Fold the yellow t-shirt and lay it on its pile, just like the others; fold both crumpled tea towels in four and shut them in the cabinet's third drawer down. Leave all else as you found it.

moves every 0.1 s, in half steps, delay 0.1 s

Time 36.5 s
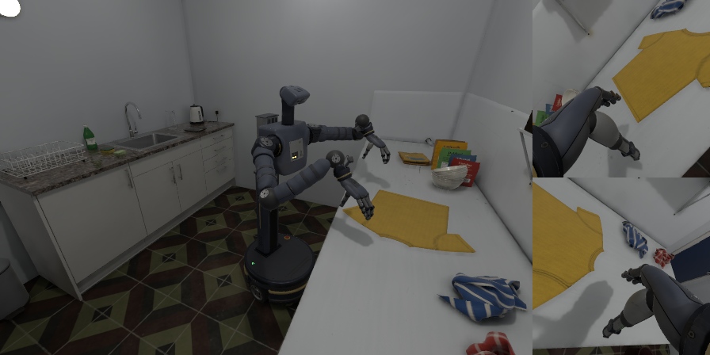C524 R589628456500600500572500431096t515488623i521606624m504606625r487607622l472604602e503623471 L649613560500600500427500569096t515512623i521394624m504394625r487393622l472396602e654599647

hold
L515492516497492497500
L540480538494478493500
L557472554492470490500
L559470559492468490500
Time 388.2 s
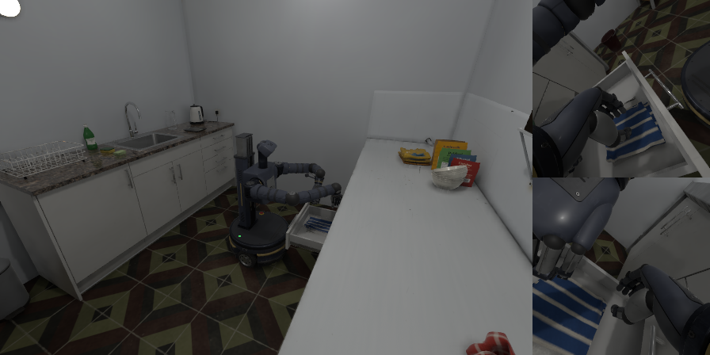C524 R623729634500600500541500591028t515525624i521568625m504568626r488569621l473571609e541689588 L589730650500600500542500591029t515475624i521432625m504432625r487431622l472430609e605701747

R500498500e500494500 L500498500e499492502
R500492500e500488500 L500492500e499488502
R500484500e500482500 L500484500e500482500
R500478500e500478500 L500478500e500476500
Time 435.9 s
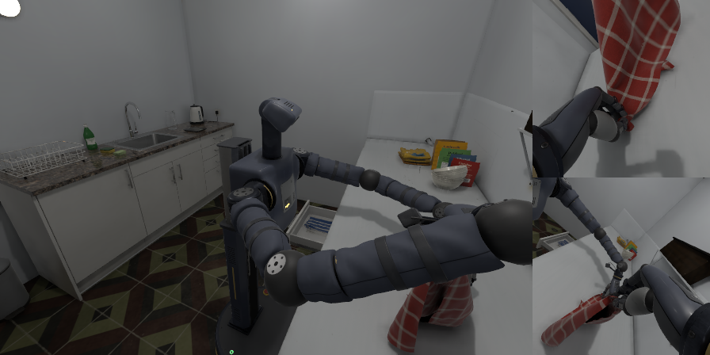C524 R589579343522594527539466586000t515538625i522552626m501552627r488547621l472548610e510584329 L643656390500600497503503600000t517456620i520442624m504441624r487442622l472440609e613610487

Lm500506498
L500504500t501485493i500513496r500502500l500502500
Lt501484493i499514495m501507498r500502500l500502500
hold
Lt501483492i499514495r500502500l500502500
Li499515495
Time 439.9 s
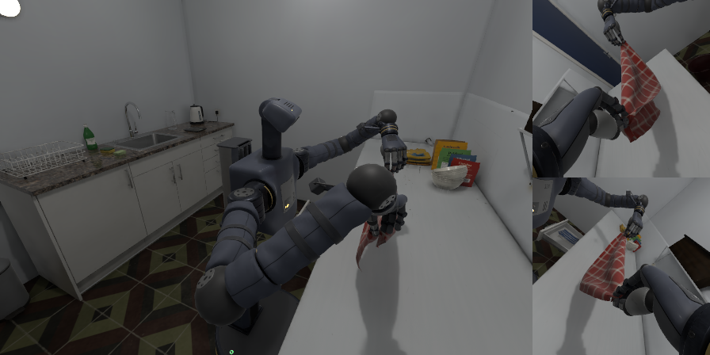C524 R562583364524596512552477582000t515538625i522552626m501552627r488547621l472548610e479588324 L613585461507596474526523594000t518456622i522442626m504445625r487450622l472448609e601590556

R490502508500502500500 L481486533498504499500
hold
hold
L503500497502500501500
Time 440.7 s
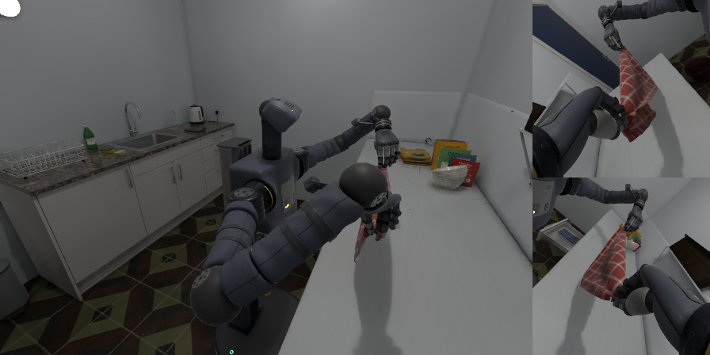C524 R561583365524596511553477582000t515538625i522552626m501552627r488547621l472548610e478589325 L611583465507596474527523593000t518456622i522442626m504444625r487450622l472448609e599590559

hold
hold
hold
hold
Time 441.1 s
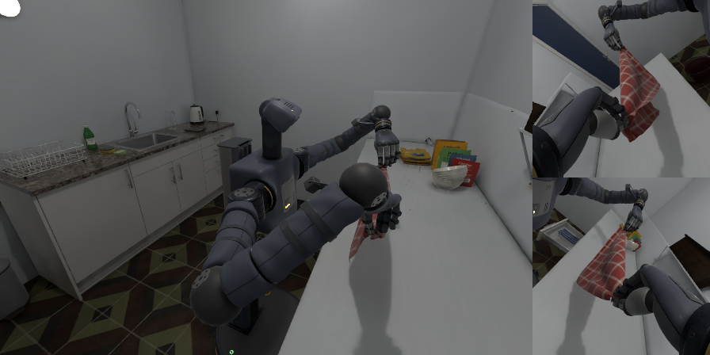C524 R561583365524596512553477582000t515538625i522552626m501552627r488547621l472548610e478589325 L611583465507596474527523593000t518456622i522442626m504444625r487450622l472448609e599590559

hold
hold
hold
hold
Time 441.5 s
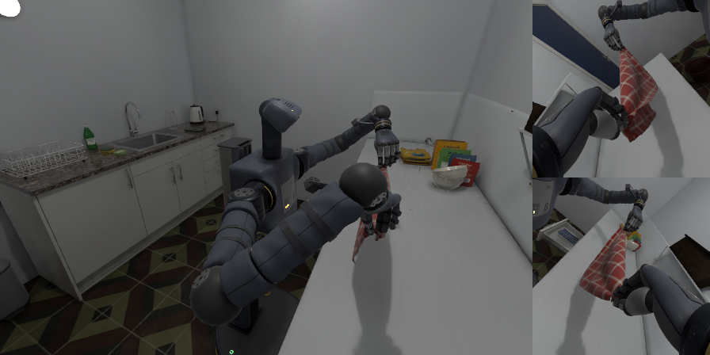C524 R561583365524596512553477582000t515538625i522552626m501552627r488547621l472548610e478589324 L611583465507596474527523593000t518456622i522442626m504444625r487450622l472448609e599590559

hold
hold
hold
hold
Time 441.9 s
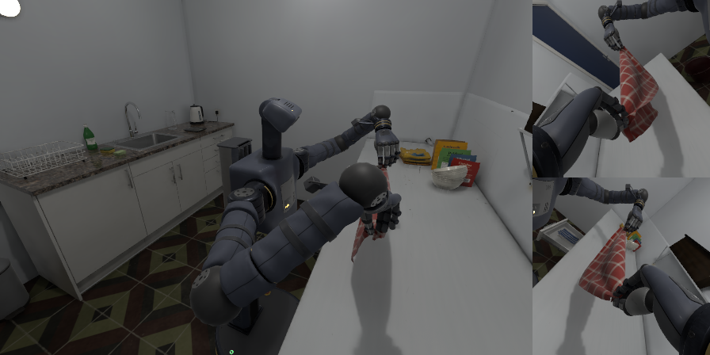C524 R561583365524596512553477582000t515538625i522552626m501552627r488547621l472548610e478589324 L611583465507596474527523593000t518456622i522442626m504444625r487450622l472448609e599590559

hold
hold
hold
hold
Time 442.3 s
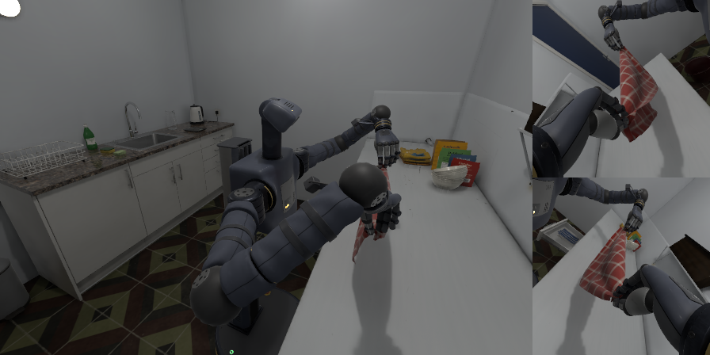C524 R561583365524596512553477582000t515538625i522552626m501552627r488547621l472548610e478589325 L611583465507596474527523593000t518456622i522442626m504444625r487450622l472448609e599590559

hold
hold
hold
hold
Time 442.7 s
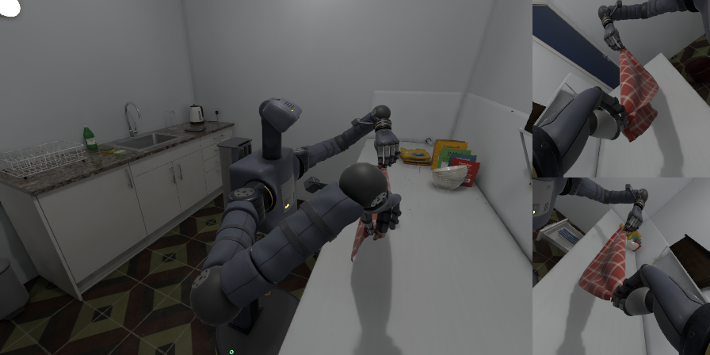C524 R561583365524596512553477582000t515538625i522552626m501552627r488547621l472548610e478589325 L611583465507596474527523593000t518456622i522442626m504444625r487450622l472448609e599590559

hold
hold
hold
hold
R504510500497506501500 L503512497503496499500
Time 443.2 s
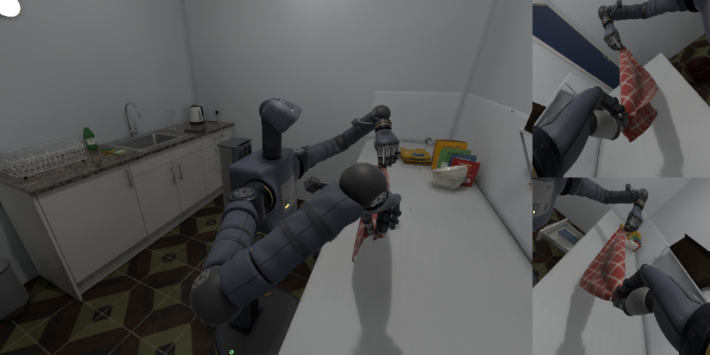C524 R561583365524596512553477582000t515538625i522552626m501552627r488547621l472548610e478589325 L611583465507596474527523593000t518456622i522442626m504444625r487450622l472448609e599590559

R507522499497510503500 L504522495503492499500
R510526498496512505500 L505526494504490500500
R508526497497512503500 L507526494504490500500
R510526498497512503500 L508526493504490500500
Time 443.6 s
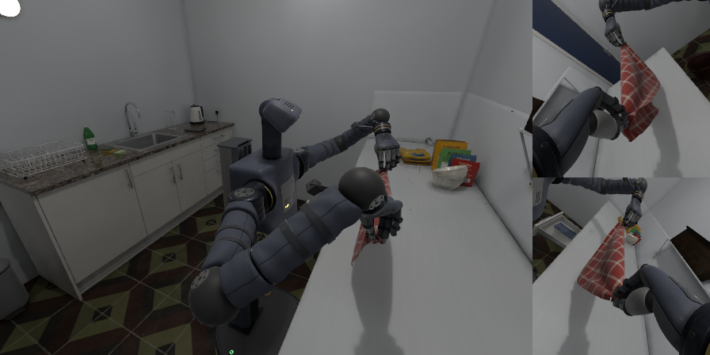C524 R563588365523597507560481578000t515538625i522552626m501552627r488547621l472548610e476589325 L613588464509597477521520596000t518456622i522442626m504444625r487450622l472448609e599591559

R510526498497510503500 L508526493504490500500e497496503
R516520494497506501500 L516520490503494499500
R523516488e509498500 L523514488
R528512486e518496499 L528514486
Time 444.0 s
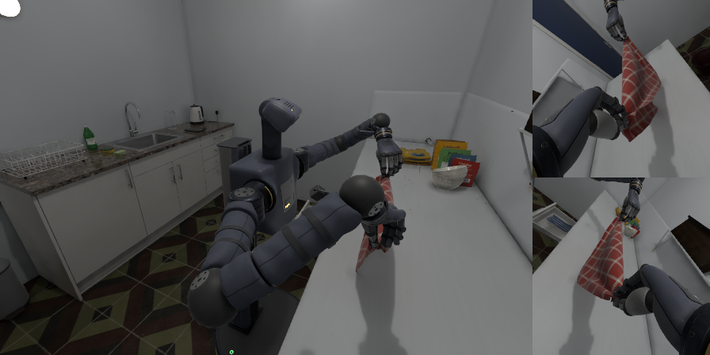C524 R566593363522598504564483575000t515538625i522552626m501552627r488547621l472548610e477590324 L616593462510597480517518597000t518456622i522442626m504444625r487450622l472448609e599590559

R529512484 L528512486
R528512486 L528512486
R528514486 L528514486
R532524483500502500500 L532524483500498500500
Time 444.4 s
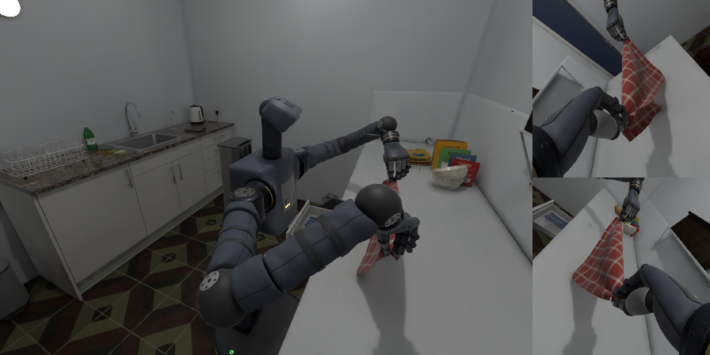C524 R572595360522598504564482575000t515538625i522552626m501552627r488547621l472548610e480590324 L621595459510597480517518597000t518456622i522442626m504444625r487450622l472448609e601591557

R537536481499504502500 L537534481501496498500
R539540480497504501500 L539540480503496499500
R541540481497504501500 L539542480502496501500
R539540480500506500500 L539542480
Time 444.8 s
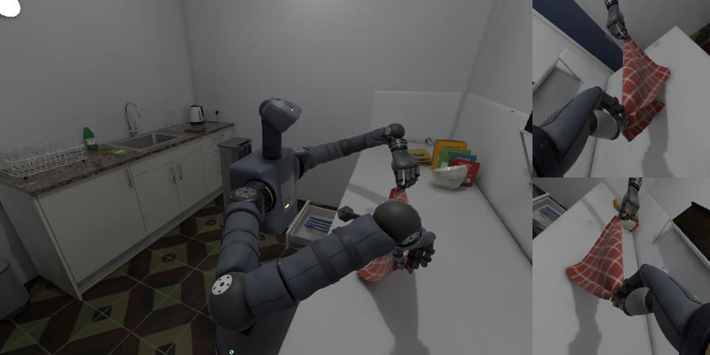C524 R580603356521598503566484574000t515538625i522552626m501552627r488547621l472548610e485592324 L629603455511598481515517597000t518456622i522442626m504444625r487450622l472448609e604594553

R539542480500506500500 L539540480501496498500
R539540480 L538540480501496498500
R539540480497504501500e522504501 L538540480503496499500
R539540480497506501500 L539540480
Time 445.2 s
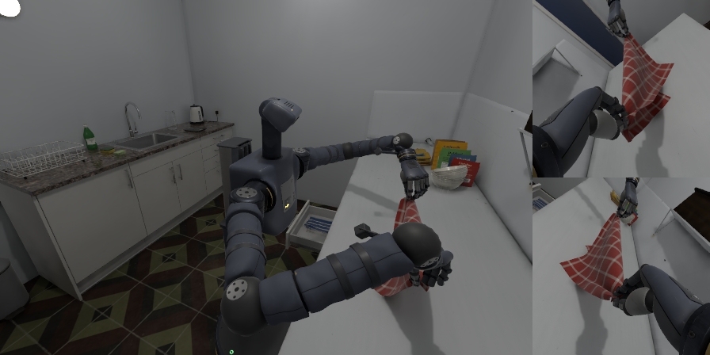C524 R589613351520598502568484571000t515538625i522552626m501552627r488547621l472548610e491595324 L639613450511598483512516598000t518456622i522442626m504444625r487450622l472448609e607597548

R539540480 L539540480500496500500
R538542480499504502500 L539540480500496500500
R539540480499504502500 L540542479501496498500e511510476
R539540480498506499500 L539540480503496499500e511506474
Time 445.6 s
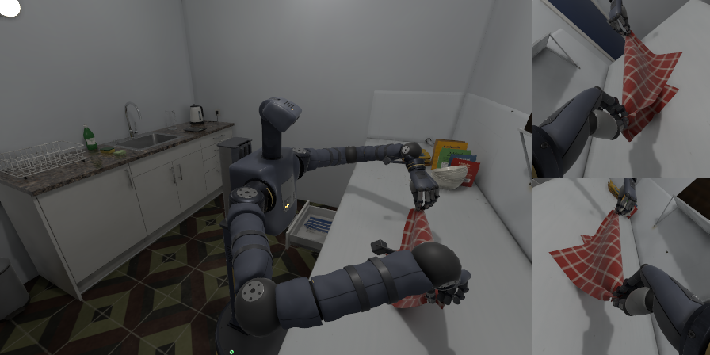C524 R597621348519598501571486569000t515538625i522552626m501552627r488547621l472548610e496597325 L646621446511598484510515598000t518456622i522442626m504444625r487450622l472448609e609600544

R539540480498506499500 L539540480
R539540480 L539540480500496500500
R539540480499504502500 L539540480500496500500
R539542480499506502500 L539540480503496499500
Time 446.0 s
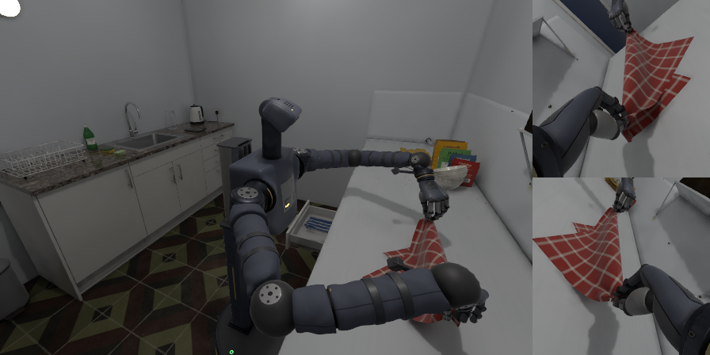C524 R606629343519598500573486567000t515538625i522552626m501552627r488547621l472548610e503600326 L655630442512598485507514599000t518456622i522442626m504444625r487450622l472448609e611602537

R539542480 L538540480503496499500
R539540480498504499500 L538542480501496498500
R536536483498504499500 L537538481501496498500
R522524490 L525522489
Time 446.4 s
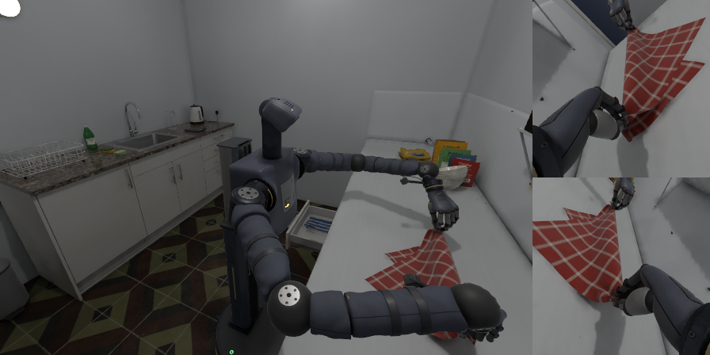C524 R615640339518598499575487565000t515538625i522552626m501552627r488547621l472548610e513604330 L665640437512598487504513599000t518456622i522442626m504444625r487450622l472448609e614607528

R506508496500502500500
L497498501
hold
R500498500
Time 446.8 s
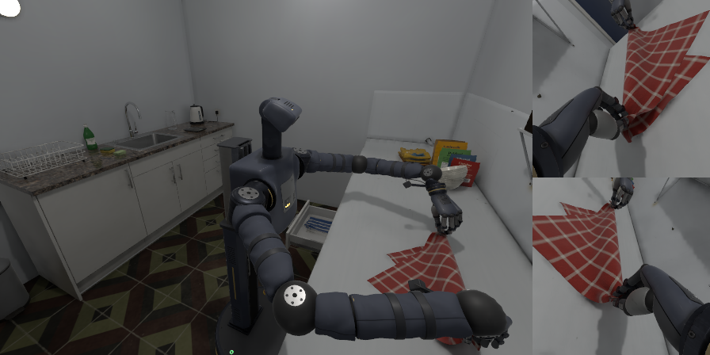C524 R616641338518598499576487564000t515538625i522552626m501552627r488547621l472548610e513605330 L665640437513598487504513599000t518456622i522442626m504444625r487450622l472448609e614607527

hold
hold
hold
L500496500t500483492i498515494m501506497r500499500l500499501
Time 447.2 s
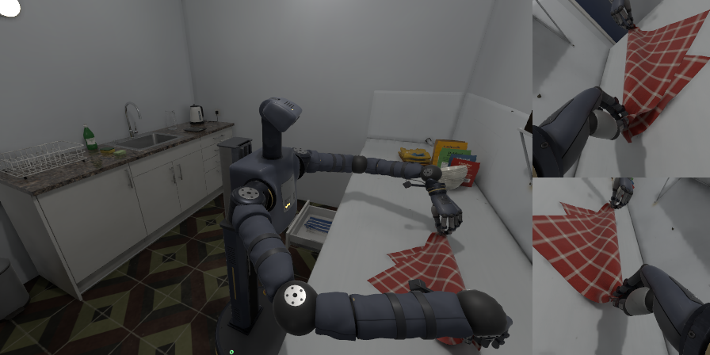C524 R616641338518598499576487564000t515538625i522552626m501552627r488547621l472548610e513605330 L666641436513598487504513599000t518456622i522442626m504444625r487450622l472448609e614607527

L500494500t499496498i498505497m500499499r500492500l499493501
Lt498512502i499494499m500491500r500485500l500488501
Lt498518502i500491499m500489500r500488500l501485500
Lt498519502i500489500m500490500r500491500
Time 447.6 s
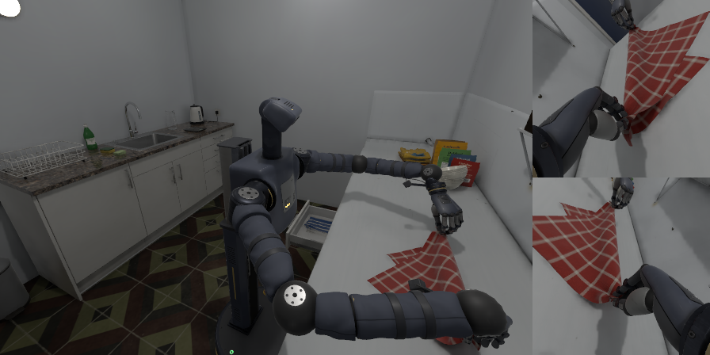C524 R616641338518598499576487564000t515538625i522552626m501552627r488547621l472548610e513605330 L666640436513598487504513599006t516461623i521441625m504439625r487440622l472439610e614607527

Lt499510501i500494500m500495500r500495500
Li500498501
Lr500498500
Lt500499500
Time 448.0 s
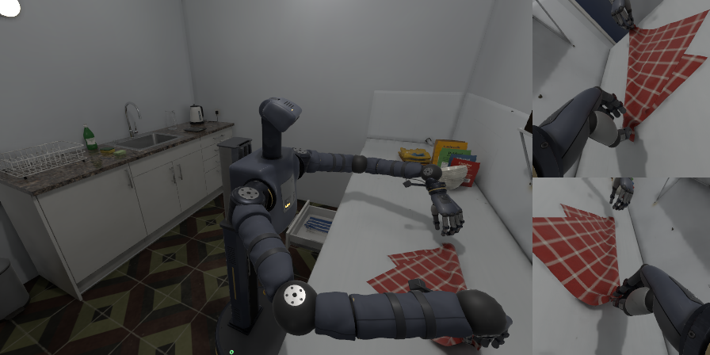C524 R616641338518598499576487564000t515538625i522552626m501552627r488547621l472548610e513605330 L666640436513598487504513599028t515475624i521432626m504432625r487432622l473431610e614607527

Li500501500
L493480501499494502500
L484450502500486504500e499472517
L467446492500478504500
L445466475500472504500
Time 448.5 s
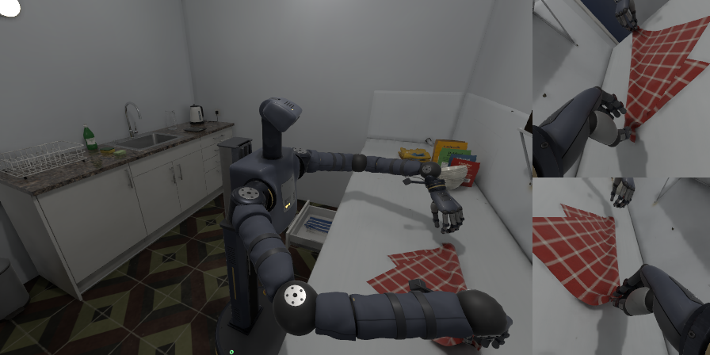C524 R616641338518598499576487564000t515538625i522552626m501552627r488547621l472548610e513605330 L663633437512599488496513599027t515474624i521433626m504432625r487432622l473431610e614602530

L435486464500470504500
L434490462500470504500
L432494461500472504500
L432494461500472504500
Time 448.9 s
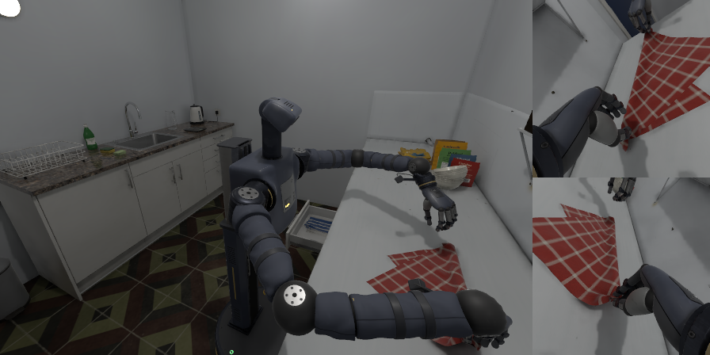C524 R616641338518598499576487564000t515538625i522552626m501552627r488547621l472548610e513605330 L651630430511599490477512597027t515474624i521433626m504432625r487432622l473431610e614600531

L432494461500470504500
L432496461500470504500e509488471
L432498461500470504500e510486463
Re501492498 L434502462500470504500
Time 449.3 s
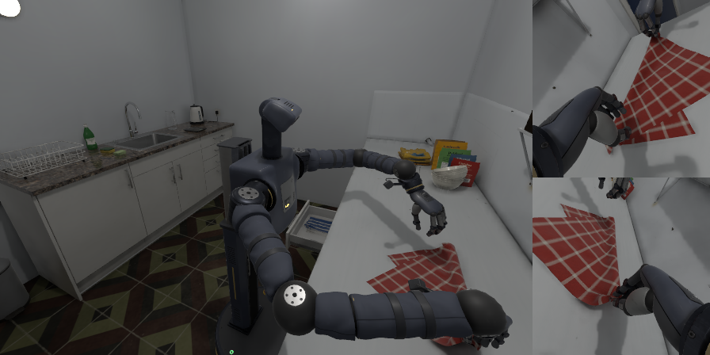C524 R616640338518598499576487564000t515538625i522552626m501552627r488547621l472548610e513605330 L637629422511599493457511590026t515474624i521433626m504432625r487432622l473431610e615598526

L434504462500470504500
L433504459500470504500
L433508459500472504500
L435512460500472504500
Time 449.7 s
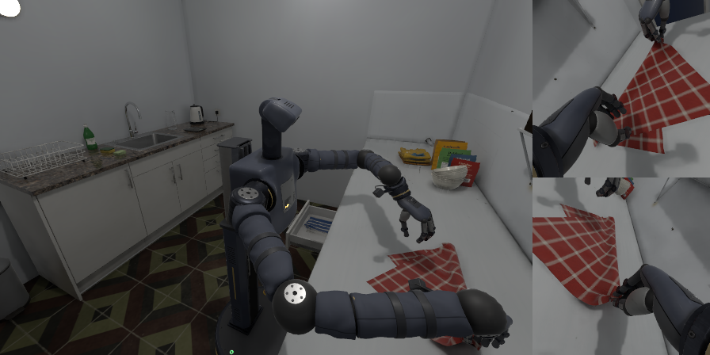C524 R616640338518598498576487564000t515538625i522552626m501552627r488547621l472548610e513604330 L620630412509599495436510576026t515474624i521433626m504432625r487432622l473431610e617596510

L436516462500470504500
L436520462500470504500
L438524461500472504500
L440530462502472505500e481506410
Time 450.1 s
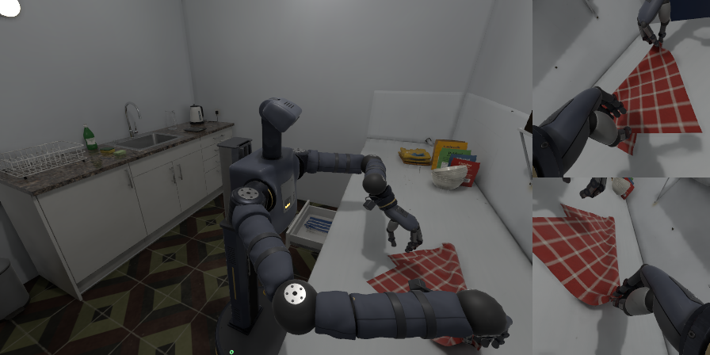C524 R616641338518598498576487564000t515538625i522552626m501552627r488547621l472548610e513604330 L608633405507600497422508562026t515474624i521433626m504432625r487432622l473431610e617597497

L442536463502470505500
L446542465501470503500
L450550469501472503500e470516425
L456554471500472504500e473504438
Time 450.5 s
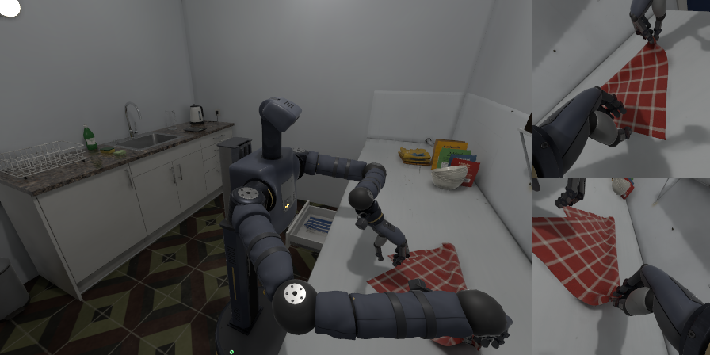C524 R616641338518598498576487564000t515538625i522552626m501552627r488547621l472548610e513604330 L594642396504600499409504541026t515474624i521433626m504432625r487432622l473431610e611601475

L471542481499478502500e478504455
L488520492
L498502499
hold
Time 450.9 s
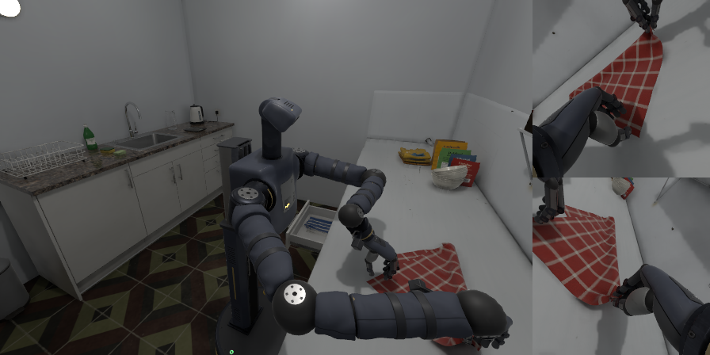C524 R616641338518598499576487564000t515538625i522552626m501552627r488547621l472548610e513604330 L589649393503600499405503530026t515474624i521433626m504432625r487432622l473431610e608602469

hold
L500500500
L500502500
L498508499
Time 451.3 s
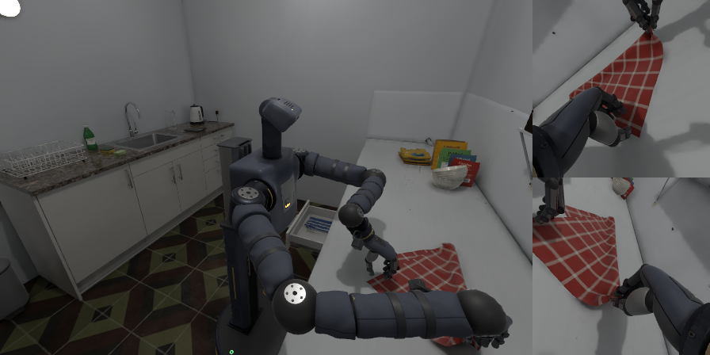C524 R616641338518598499576487564000t515538625i522552626m501552627r488547621l472548610e513604330 L589649393503600499405503530026t515474624i521433626m504432625r487432622l473431610e608602469

L498514499
L499518497
L497518497
L497516497
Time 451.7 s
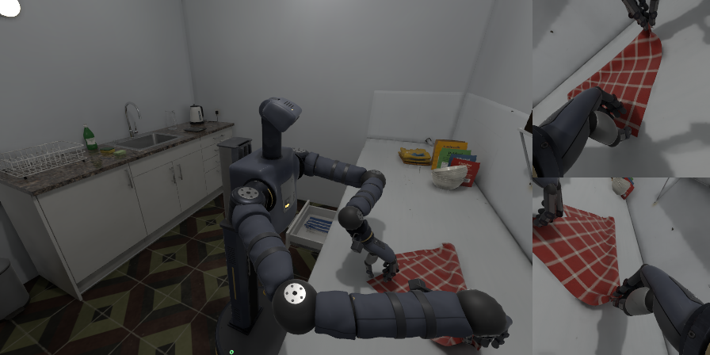C524 R616641338518598499576487564000t515538625i522552626m501552627r488547621l472548610e513604330 L589652392503600499405503530026t515474624i521433626m504432625r487432622l473431610e607604468

L497516497
L499518497
L499516497
hold
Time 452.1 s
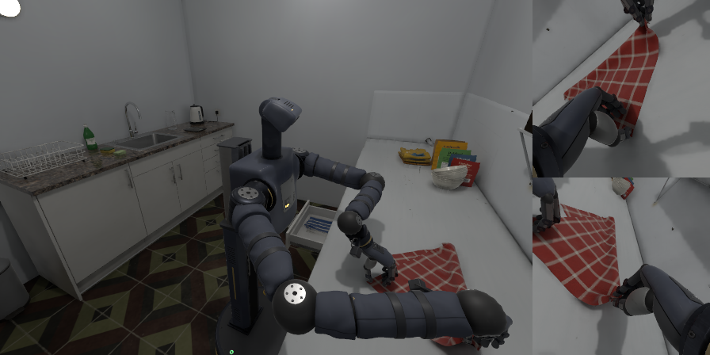C524 R616641338518598499576487564000t515538625i522552626m501552627r488547621l472548610e513604330 L589656392503600499405503530026t515474624i521433626m504432625r487432622l473431610e607606468

L500504500
L500504500
hold
Lt501496501i500506500m500504501r500505500l500505500
L503504499
L504504500t501496500i500506500m500505500r500505500l500506500
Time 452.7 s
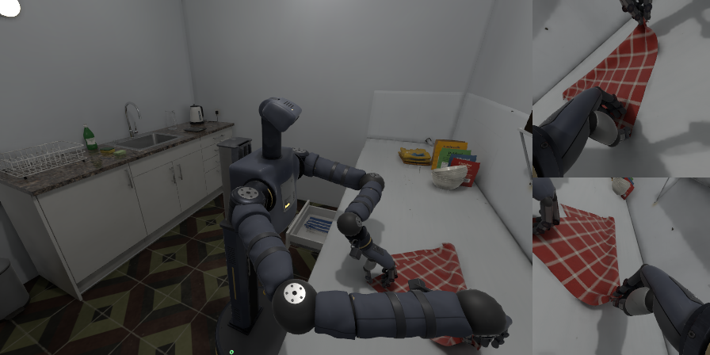C524 R616640338518598498576487564000t515538625i522552626m501552627r488547621l472548610e513604330 L588656391503600499405503530025t514473624i521434626m504433625r487433622l473432610e606606468

L507506499t501494500i500506500m500506500r500505500l500506500
L507506499t501494500i500506500m500506500r500505500l500506500
L506506501i500506500m500505500r500505500l500506499
L506506501t501494500i500507500m500506500r500506500l500506499
